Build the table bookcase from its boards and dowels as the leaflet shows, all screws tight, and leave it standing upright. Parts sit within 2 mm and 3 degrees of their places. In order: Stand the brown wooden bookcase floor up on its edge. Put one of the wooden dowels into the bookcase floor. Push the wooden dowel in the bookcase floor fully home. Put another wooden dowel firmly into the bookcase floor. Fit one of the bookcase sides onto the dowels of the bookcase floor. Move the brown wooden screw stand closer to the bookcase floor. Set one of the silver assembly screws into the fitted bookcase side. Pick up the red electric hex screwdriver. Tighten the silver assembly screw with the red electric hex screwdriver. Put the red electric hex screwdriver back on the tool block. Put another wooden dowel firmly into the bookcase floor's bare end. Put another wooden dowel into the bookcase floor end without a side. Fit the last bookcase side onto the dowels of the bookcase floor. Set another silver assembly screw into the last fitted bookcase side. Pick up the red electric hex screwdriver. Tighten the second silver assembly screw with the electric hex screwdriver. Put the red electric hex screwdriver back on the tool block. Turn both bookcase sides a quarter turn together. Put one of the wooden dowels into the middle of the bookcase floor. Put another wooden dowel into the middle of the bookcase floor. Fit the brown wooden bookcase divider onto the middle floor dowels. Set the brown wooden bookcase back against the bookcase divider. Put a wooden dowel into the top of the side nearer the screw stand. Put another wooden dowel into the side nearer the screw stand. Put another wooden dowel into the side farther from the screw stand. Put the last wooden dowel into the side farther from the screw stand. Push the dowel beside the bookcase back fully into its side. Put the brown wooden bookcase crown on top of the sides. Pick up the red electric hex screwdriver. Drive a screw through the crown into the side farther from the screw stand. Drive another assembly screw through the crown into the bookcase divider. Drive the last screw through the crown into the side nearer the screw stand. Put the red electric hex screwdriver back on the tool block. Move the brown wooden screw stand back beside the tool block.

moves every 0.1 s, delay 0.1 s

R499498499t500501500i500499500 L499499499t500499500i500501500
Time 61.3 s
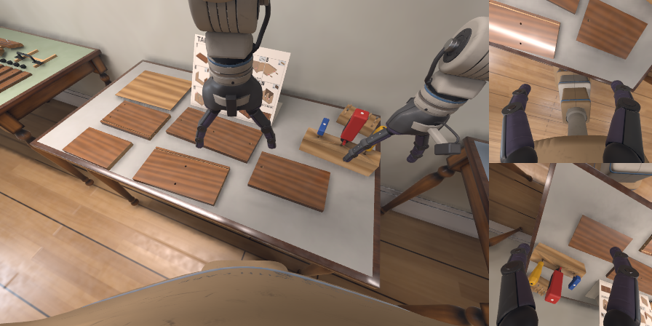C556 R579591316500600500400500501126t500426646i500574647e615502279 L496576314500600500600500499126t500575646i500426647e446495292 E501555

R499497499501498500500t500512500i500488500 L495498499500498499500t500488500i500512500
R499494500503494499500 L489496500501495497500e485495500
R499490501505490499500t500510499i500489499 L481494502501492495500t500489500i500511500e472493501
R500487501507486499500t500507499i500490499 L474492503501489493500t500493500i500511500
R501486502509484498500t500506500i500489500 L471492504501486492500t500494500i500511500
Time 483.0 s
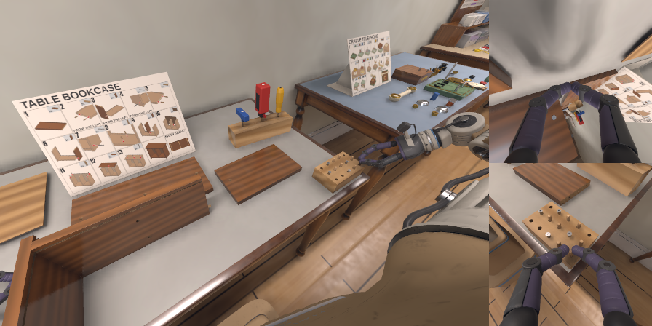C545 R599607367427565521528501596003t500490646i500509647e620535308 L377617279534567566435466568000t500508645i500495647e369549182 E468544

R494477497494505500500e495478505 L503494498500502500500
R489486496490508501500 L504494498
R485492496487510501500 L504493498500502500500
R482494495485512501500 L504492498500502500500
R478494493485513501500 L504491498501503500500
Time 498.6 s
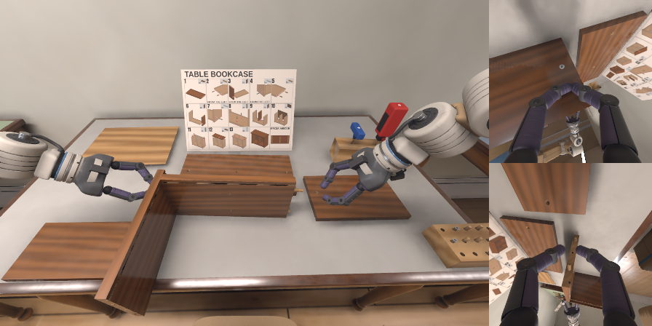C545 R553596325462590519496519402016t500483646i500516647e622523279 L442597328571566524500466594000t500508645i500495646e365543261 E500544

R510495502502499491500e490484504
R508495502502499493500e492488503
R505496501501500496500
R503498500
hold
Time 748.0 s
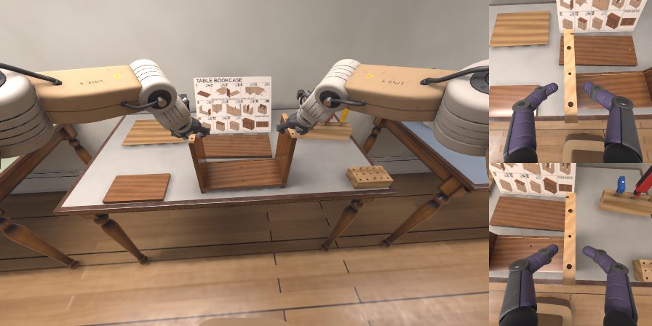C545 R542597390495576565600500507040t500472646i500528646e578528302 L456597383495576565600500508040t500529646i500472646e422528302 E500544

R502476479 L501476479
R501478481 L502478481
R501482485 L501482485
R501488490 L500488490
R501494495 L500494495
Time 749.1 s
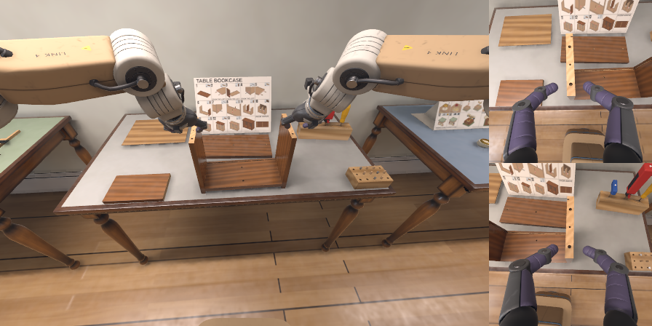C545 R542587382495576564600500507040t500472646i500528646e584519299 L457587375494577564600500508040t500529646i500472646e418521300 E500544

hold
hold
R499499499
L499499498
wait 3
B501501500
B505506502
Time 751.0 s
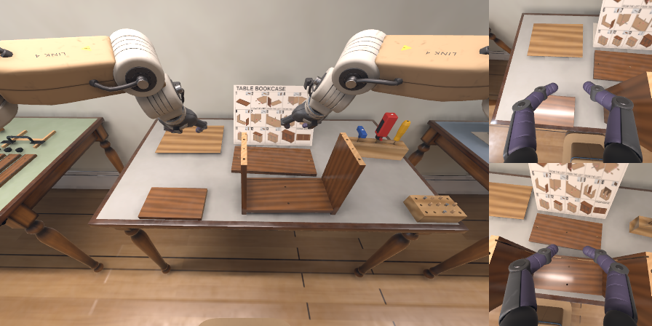C545 R542587382495576564600500507040t500472646i500528646e584520299 L457587375495577564600500508040t500529646i500472646e419521299 E500544

B522526510
B514517506
B507509503
hold
hold
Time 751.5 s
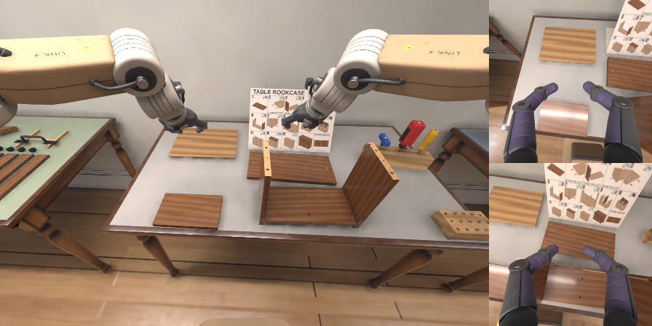C545 R543587381495576564600500507040t500472646i500528646e585519299 L457587374495576564600500508040t500529646i500472646e419521299 E500544

hold
hold
hold
hold
hold
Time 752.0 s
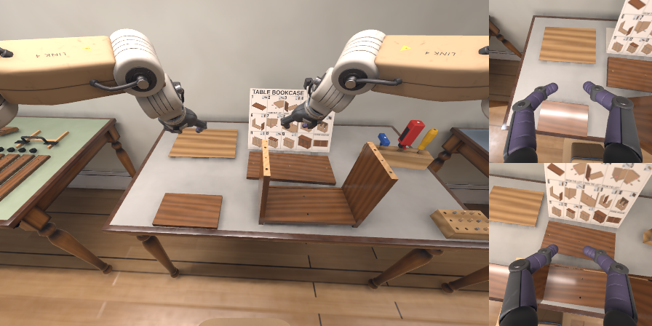C545 R542587382495576564600500507040t500472646i500528646e584520299 L457587375494577564600500508040t500529646i500472646e418521300 E500544

hold
hold
hold
E488500
E463500
E433500
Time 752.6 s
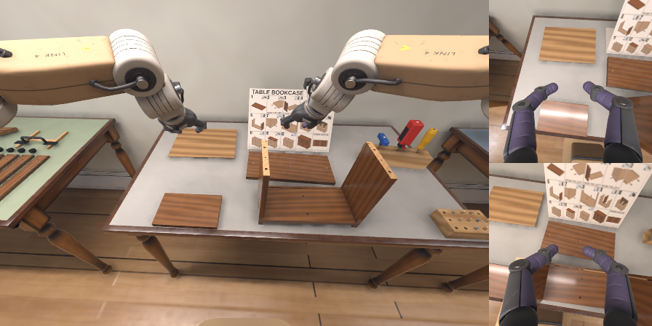C545 R539587383494576564600500509040t500472646i500528646e582520301 L454587374493577564599500511040t500529646i500472646e417521298 E499544

E415500
E419500
E443500
hold
hold
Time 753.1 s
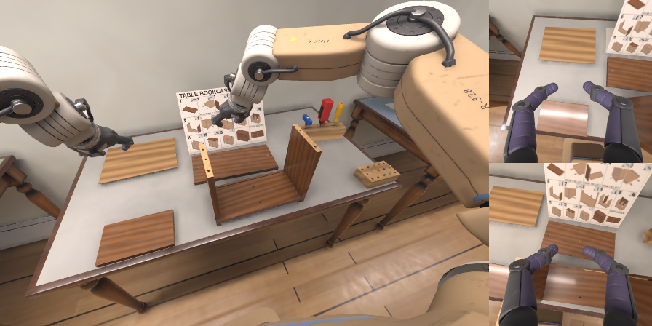C545 R480587386471576558589500545040t500472646i500528646e550520326 L405587347470577557589500546040t500529646i500472646e398521263 E477544

hold
hold
hold
hold
R510492499498502503500t500505500i500496500
R522486501496504505500t500511500i500489500
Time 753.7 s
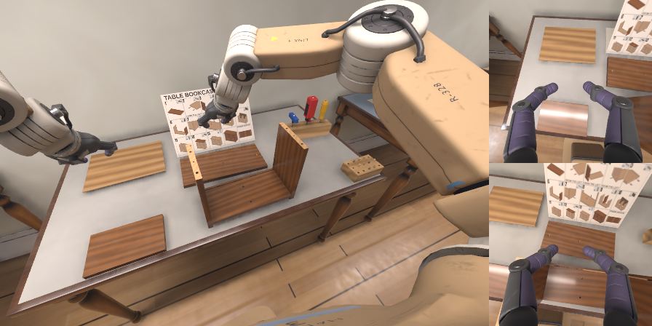C545 R478586386469576556589502546038t500473646i500527646e550519327 L402587345469577556588500548040t500529646i500472646e397521260 E476544

R536482502495506507500t500503500i500498500
R546482503495507508500t500512496i500483495
R552486504496507507500t500504500i500496500
R553489505497507505500
R553492504498507504500t500504499i500494499
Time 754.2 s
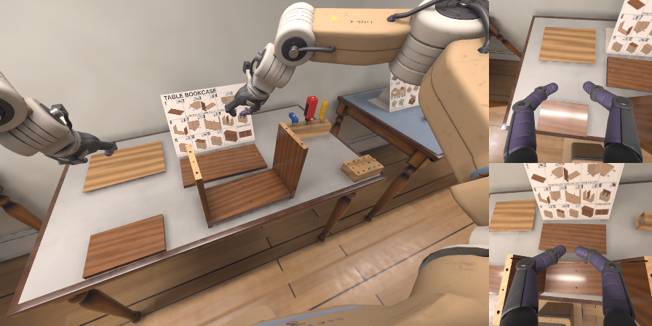C545 R501578388466576555592516534016t500484646i500516646e574517328 L402587345469576556588500548040t500529646i500472646e397521260 E476544

R553494504498507504500t500520491i500471486
R552497504499506503500t500499500i500501501
R553499504499506502500
R554501504500506501500
R552503504500505501500
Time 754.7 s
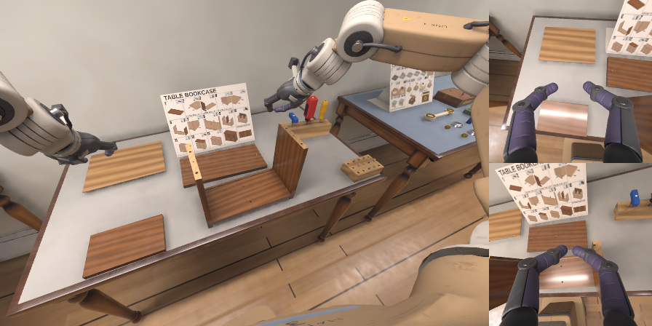C545 R530578391468575558595522523013t500485645i500514646e598522321 L402587345469577556588500548040t500529646i500472646e396521260 E476544

R552504504500505501500
R551505503500506500500e527509483
R552507503501506500500
R551509504502506500500
R551511504502506499500
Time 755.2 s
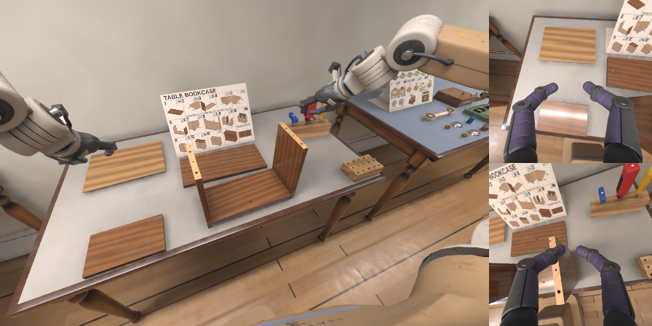C545 R558582394473574561596523514016t500484646i500516647e614529311 L401587345469577556588500548040t500529646i500472646e396521260 E476544

R551512504501506499500
R550514503502505499500
R549517503502505498500
R548519503502506497500
R547520503503506497500
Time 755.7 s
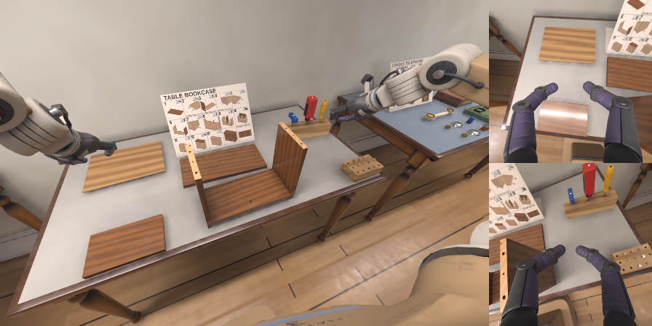C545 R585591397482573566598520505016t500484646i500516647e623537302 L401587345469577556588500548040t500529646i500472646e396521260 E476544

R546523503503506497500
R544526503503505497500
R542530503503505496500
R540532502504505495500
R537535502504505495500
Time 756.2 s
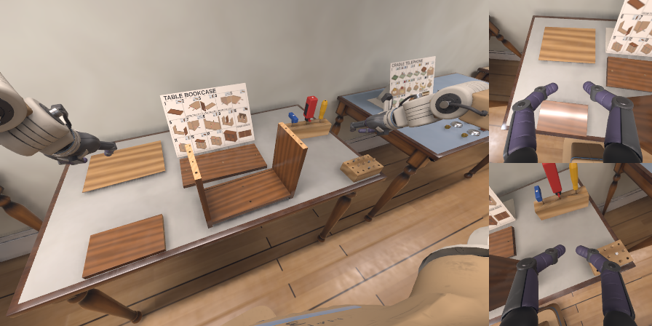C545 R609607400493571570599514496016t500484646i500516647e626542297 L401587345469577556588500548040t500529646i500472646e396522260 E476544

R533537501504505495500
R528541501504505494500
R523543501504505493500
R518542500504504494500
R513539500503503495500
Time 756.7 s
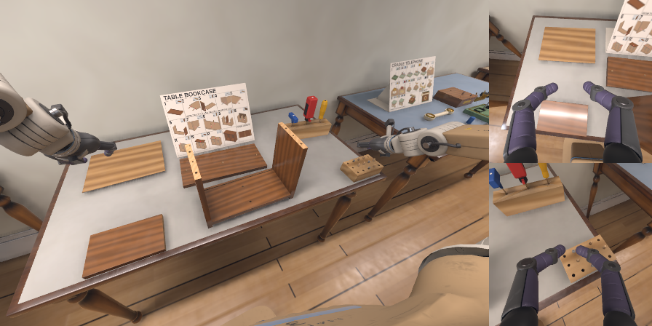C545 R625630402506566574599504489016t500484646i500516647e621547304 L401587345469577556588500548040t500529646i500472646e396522260 E476544

R508533499502502496500
R503527499502502497500
R500520498
R499513498
R499506498
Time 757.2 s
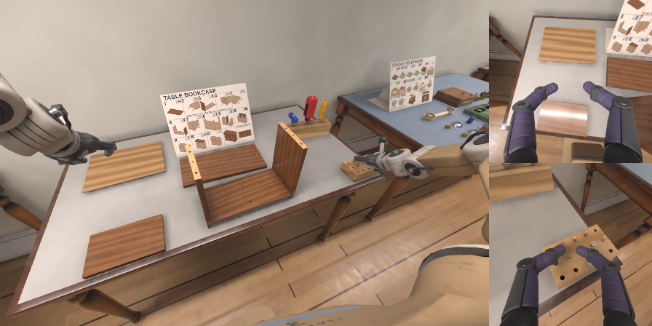C545 R628644402511564576599500486016t500484646i500516647e613556310 L401587345469577556588500548040t500529646i500472646e396521260 E476544

hold
hold
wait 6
R498497498
R498496498
hold
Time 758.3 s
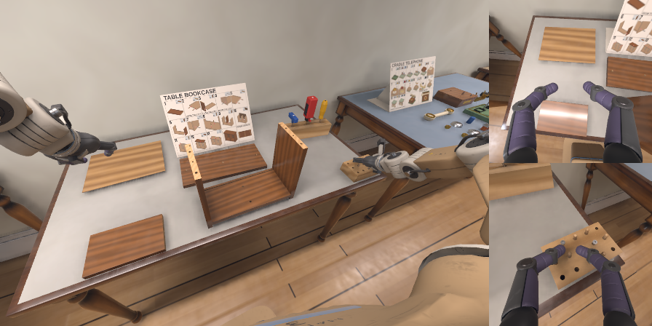C545 R628644402511564576599500486016t500484646i500516647e613557310 L401587345469577556588500548040t500529646i500472646e396522260 E476544

hold
hold
R498502499
R498506499
R499508499
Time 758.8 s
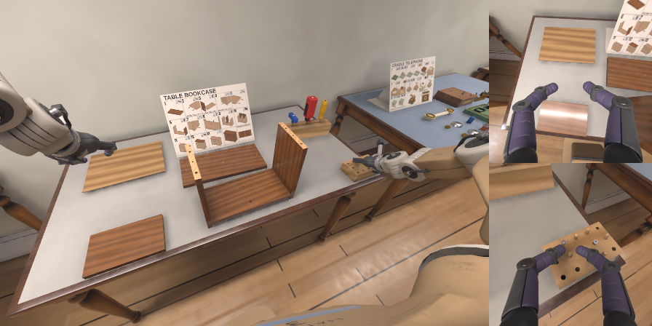C545 R627646402511564576599500486016t500484646i500516647e612558311 L401587345469577556588500548040t500529646i500472646e396522260 E476544

R499507500
R500506499
R499505498
R499503498
R499501498
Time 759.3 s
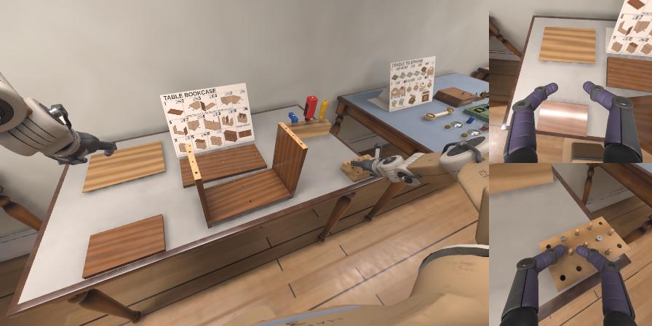C545 R627650402511564576599500486016t500484646i500516647e609563312 L401587345469577556588500548040t500529646i500472646e396521260 E476544

hold
hold
Rt500504500i500495500
hold
Ri500495500
Rt500504501i500495500
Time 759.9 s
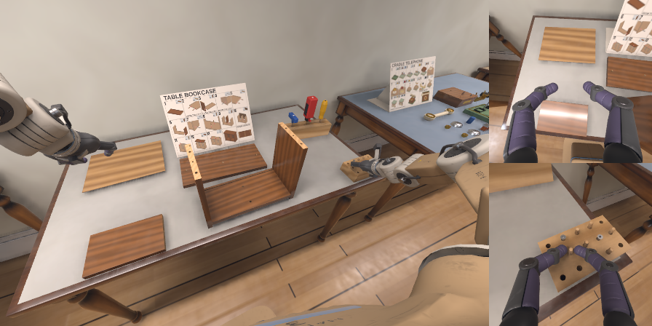C545 R627651402511564576599500486008t500487646i500512647e609563312 L401587345469577556588500548040t500529646i500472646e396521260 E476544

Rt500504501i500495500
Rt500504500i500495500
Rt500502498i500495497
R499498499t500505497i500490495
Rt500506497i500490495
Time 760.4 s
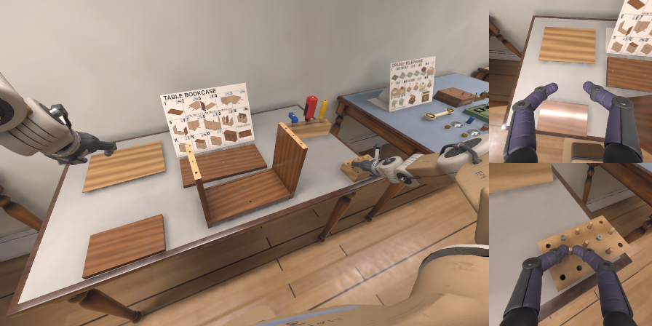C545 R627651402511564576599500486004t500489646i500509646e609563312 L401587345469577556588500548040t500529646i500472646e396521260 E476544

Rt500507497
hold
hold
hold
hold
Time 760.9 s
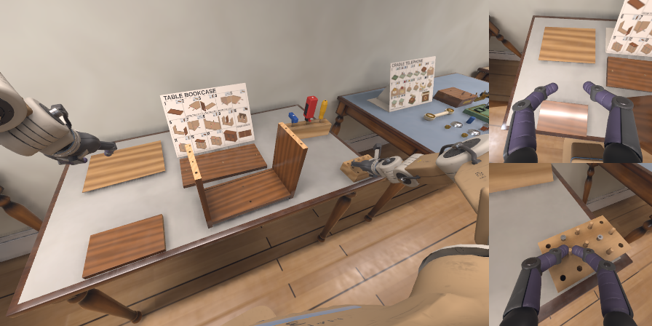C545 R627651402511564576599500486003t500490646i500509646e609563312 L401587345469577556588500548040t500529646i500472646e396521260 E476544

hold
hold
hold
hold
hold
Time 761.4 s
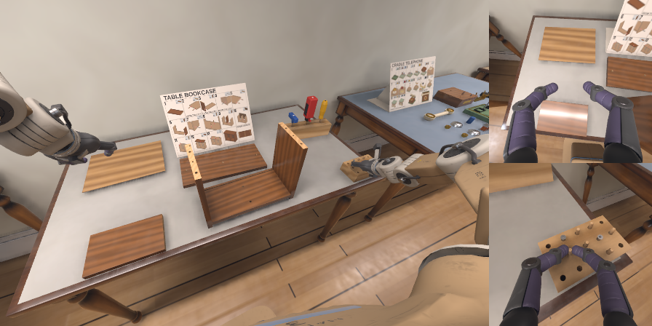C545 R627651402511564576599500486003t500490646i500509646e609563312 L401587345469577556588500548040t500529646i500472646e396521260 E476544

hold
hold
hold
hold
hold
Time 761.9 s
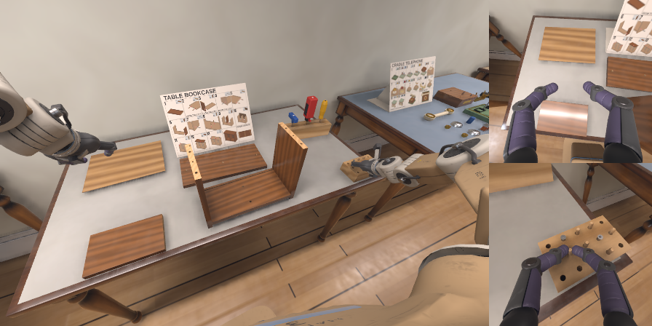C545 R627651402511564576599500486003t500490646i500509646e609563312 L401587345469577556588500548040t500529646i500472646e396521260 E476544

hold
hold
hold
hold
R499491498
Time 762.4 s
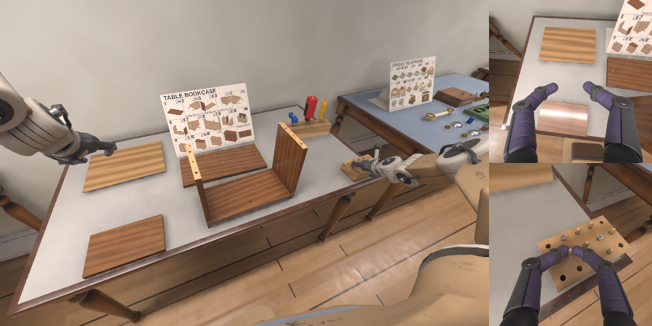C545 R627651402511564576599500486003t500490646i500509646e609563312 L401587345469577556588500548040t500529646i500472646e396521260 E476544

R499483498
R499474498
R498468498
R495460498
R492454497
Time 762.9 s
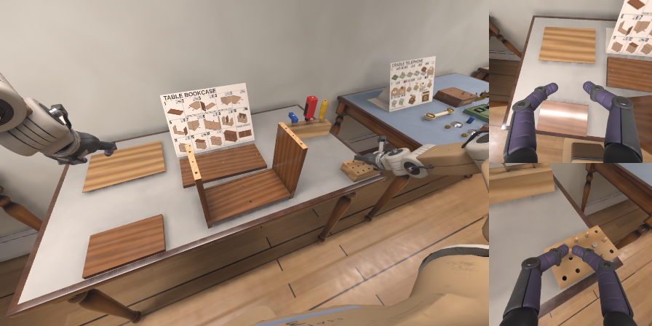C545 R627637402511564576599500486003t500490646i500509646e617551308 L401587345469577556588500548040t500529646i500472646e396521260 E476544

R489448496
R487445496
R485445496
R482445496
R478446495
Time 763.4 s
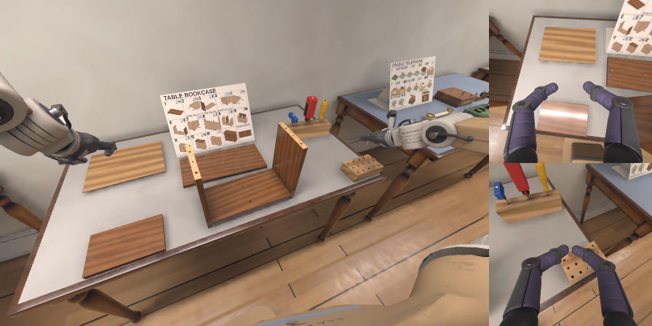C545 R619609400511564576599500486003t500490646i500509646e626543296 L401587345469577556588500548040t500529646i500472646e396522260 E476544

R475449494
R471450494
R468453493
R464456492
R461458492
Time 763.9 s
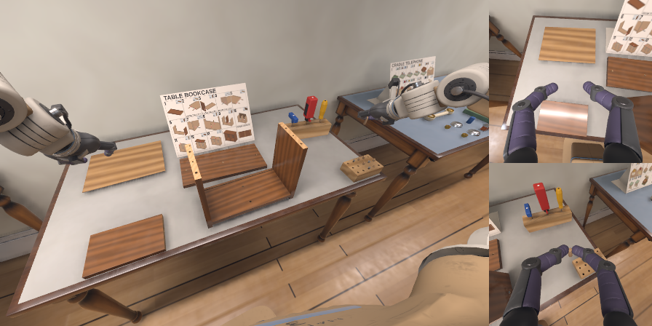C545 R604585397510564576599500487003t500490646i500509646e626539297 L401587345469577556588500548040t500529646i500472646e396522260 E476544

R457463491
R454467490
R451472489
R448477489e468470529
R444482489499500501500e464462526
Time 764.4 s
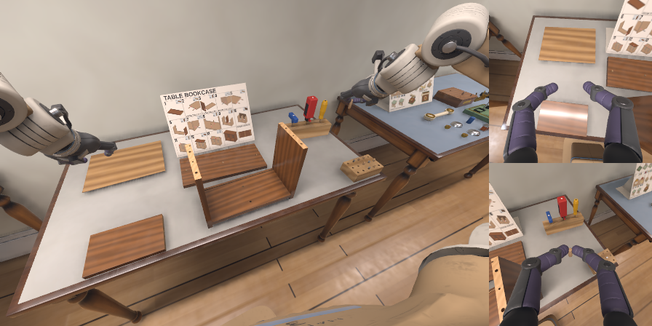C545 R580569392510564576599500487003t500490646i500509646e615529310 L401587345469577556588500548040t500529646i500472646e396522260 E476544

R444486488e459456522
R446494487e455460519
R447500486e450463516
R446506486e444466513
R447510487e439471510
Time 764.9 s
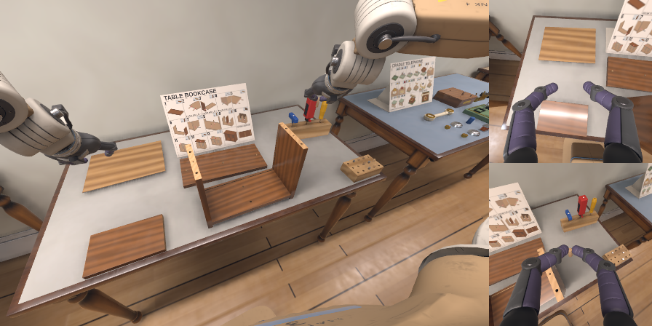C545 R551567386510564576599500486003t500490646i500509646e591508318 L401587345469577556588500548040t500529646i500472646e396522260 E476544

R448516488e436479508
R451521488e439492508
R453528488e442506510
R456532489
R460536490500500500500
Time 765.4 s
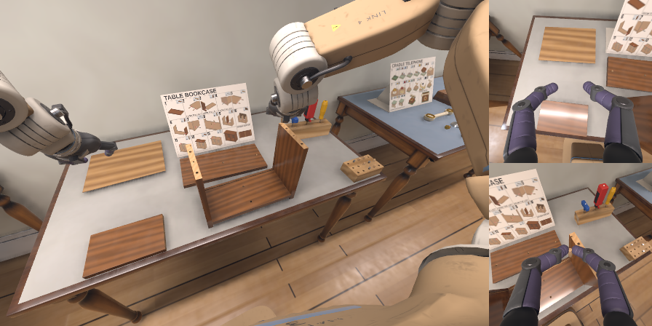C545 R525581381511564576599500486003t500490646i500509646e560505323 L402587345469577556588500548040t500529646i500472646e397521260 E476544

R463539491
R467542491
R472544492
R476547493
R478548494
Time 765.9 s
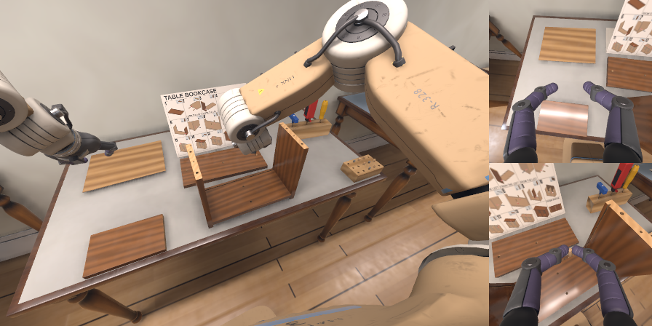C545 R508605377511564576599500486003t500490646i500509646e538523325 L402587345469577556588500548040t500529646i500472646e397521260 E476544

R483549495
R487550496
R490547496e488545496
R491542497e496546497
R495534498e501540497
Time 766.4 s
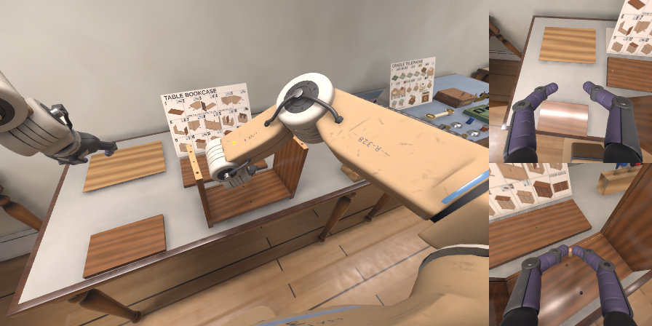C545 R500631376511564576599500486003t500490646i500509646e529546323 L402587345469577556588500548040t500529646i500472646e397521260 E476544

R499528499e503531497
R501521499e503523497
R502514499e503516498
R502506499
R501501499
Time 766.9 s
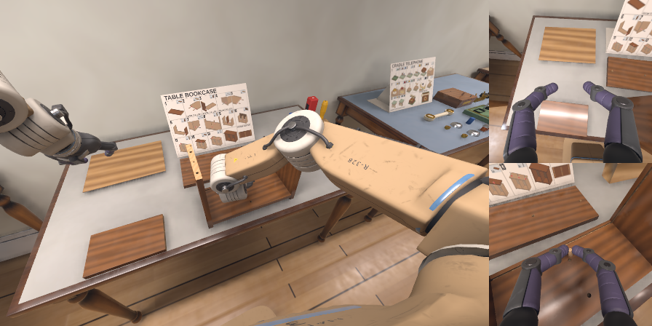C545 R499642376511564576599500486003t500490646i500509646e530557321 L402587345469577556588500548040t500529646i500472646e397521260 E476544

hold
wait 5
R501499499
R502500499
R503500499
hold
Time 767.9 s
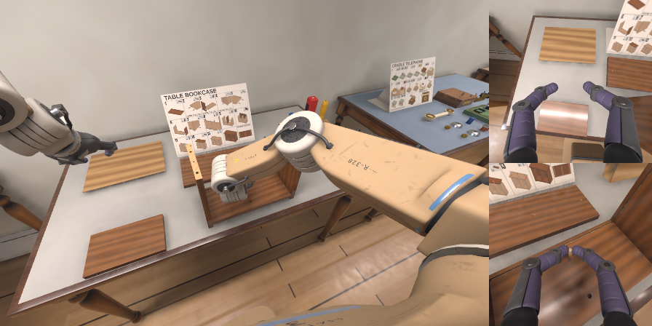C545 R499642376511564576599500486003t500490646i500509646e530557322 L402587345469577556588500548040t500529646i500472646e397521260 E476544

R501498499
hold
hold
R501503498501500501500
R501509497503500502500e502512498
R501511497504500503500e504516497
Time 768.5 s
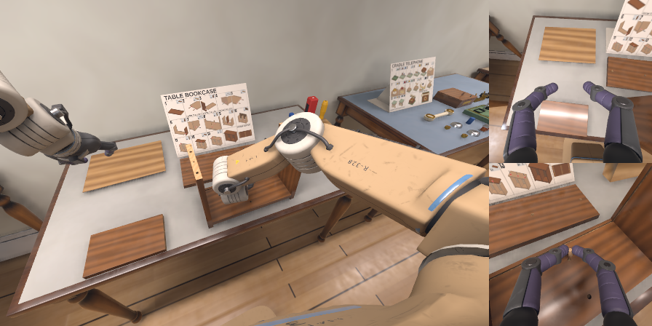C545 R500644375510563577599502486003t500490646i500509646e530559321 L402587345469577556588500548040t500529646i500472646e397521260 E476544

R501510497503500503500e503514497
R501508499e501510497
R501507499501499500500
R501504499
R501502498
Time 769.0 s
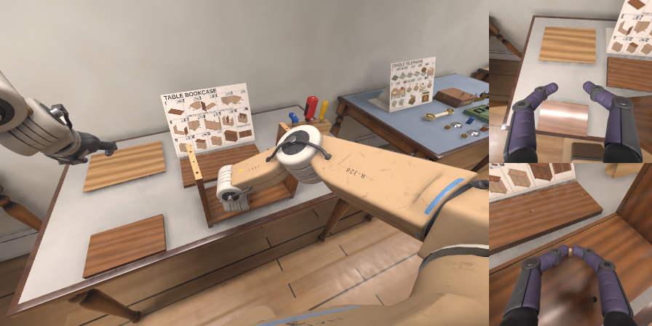C545 R500649375508561579599504487003t500490646i500509646e531564320 L402587345469577556588500548040t500529646i500472646e397521260 E476544

hold
R501499499
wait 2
Rt500509496i500490496
R500499499t500513494i500483493
R501500498t500514493i500481491
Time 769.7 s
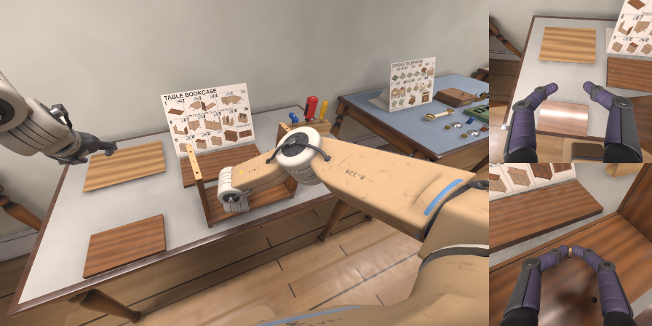C545 R500650375508561579599504487003t500490646i500509646e531565320 L402587345469577556588500548040t500529646i500472646e397521260 E476544

R501501498
R501500499500501500500
R501500499e503505499
R502501498e505506500
R502501498500500501500
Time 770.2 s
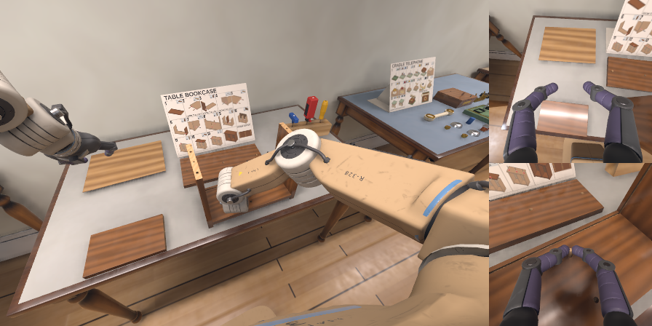C545 R499651375509561579599504486002t500491645i500509646e532567320 L402587345469577556588500548040t500529646i500472646e397522260 E476544

R502501499
R501498499500500500500
hold
hold
hold
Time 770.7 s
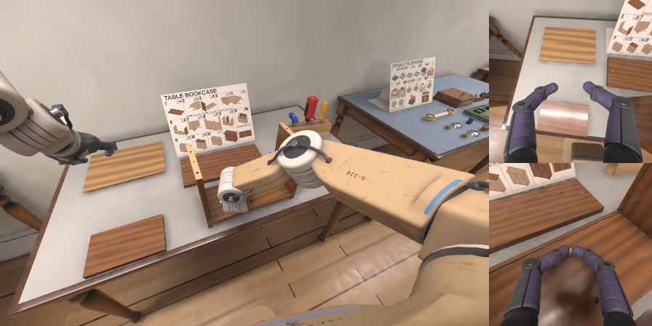C545 R499651375508561579599505486003t500490645i500509647e532567320 L402587345469577556588500548040t500529646i500472646e397521260 E476544

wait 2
Rt500511495i500484493
Rt500504499i500494498
Rt500499500i500501500
Rt500497500i500503500
Rt500495500i500505500
Rt500494500i500506500
Rt500496500
hold
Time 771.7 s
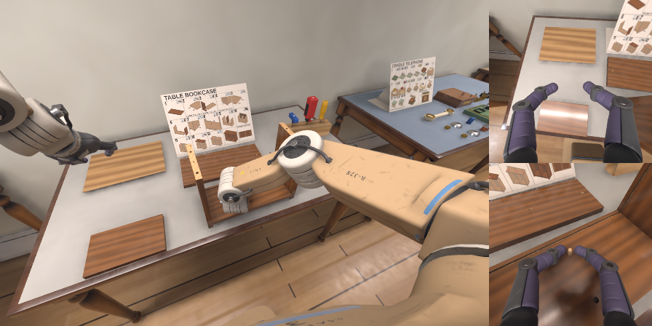C545 R499651375508561579599505486016t500483646i500516647e532567320 L402587345469577556588500548040t500529646i500472646e397521260 E476544

Ri500501500
R501494498
R501490499
R502490499502500500500
R503493498505500499500
R503495498508501498500
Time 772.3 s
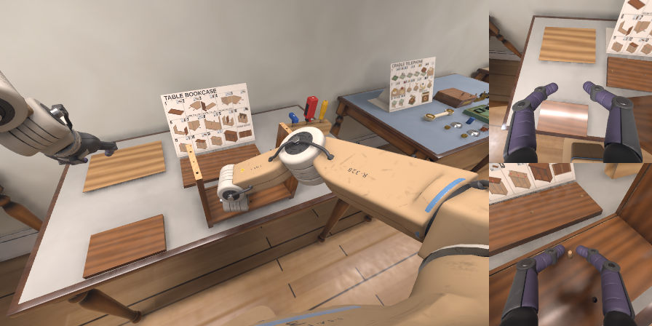C545 R500648375508559580599505486017t500483646i500516647e533566320 L402587345469577556588500548040t500529646i500472646e397521260 E476544

R503497498510501498500
R505498497512500497500
R505499497513500497500
R505498498514501497500
R505498497515501497500
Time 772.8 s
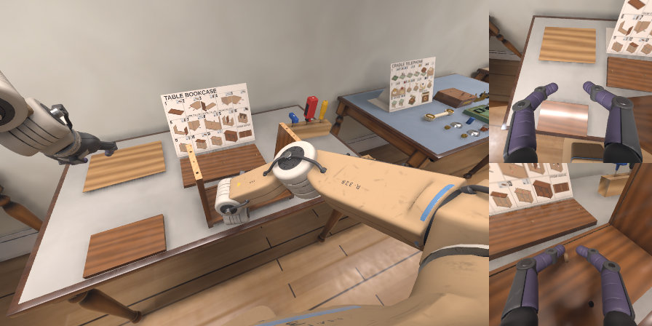C545 R501647375511542590599503486017t500483646i500516647e528574314 L402587345469577556588500548040t500529646i500472646e397521260 E476544

R505498497514500497500
R505498498512500497500e498518485
R505499498511500497500e501516488
R505499498509500498500e500514488
R503499498507500499500e499511489
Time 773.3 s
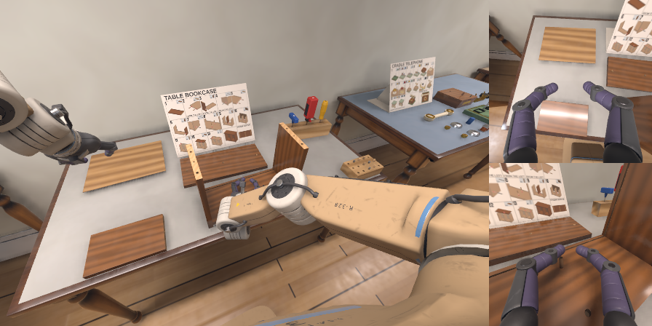C545 R504647375514520597599501486017t500483646i500516647e527583306 L402587345469577556588500548040t500529646i500472646e397521260 E476544

R502500498506500499500
R502502498504500499500
R502504498e502506495
hold
R502501499
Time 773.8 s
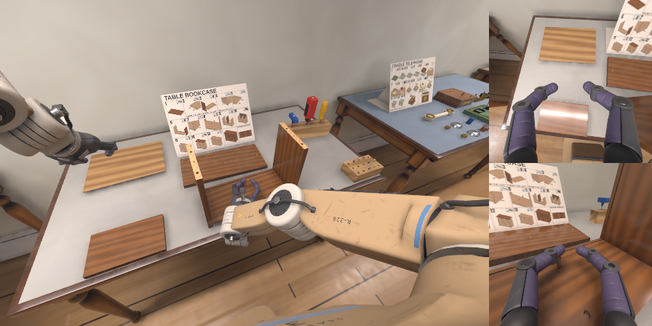C545 R504648375515512598599500485017t500483646i500516647e527587302 L402587345469577556588500548040t500529646i500472646e397522261 E476544

R501499499
hold
hold
hold
R501499499
R501501499
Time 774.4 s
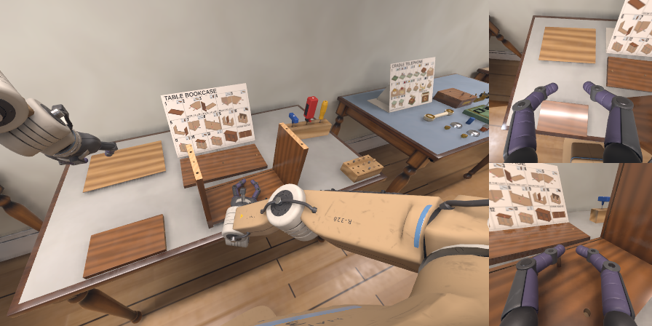C545 R504649375514512598599500486017t500483646i500516647e527587302 L402587345469577556588500548040t500529646i500472646e397522260 E476544

R501503498500499500500
R501503498e503504499
R501504498t500500501e503505498
R502506498
R502507498
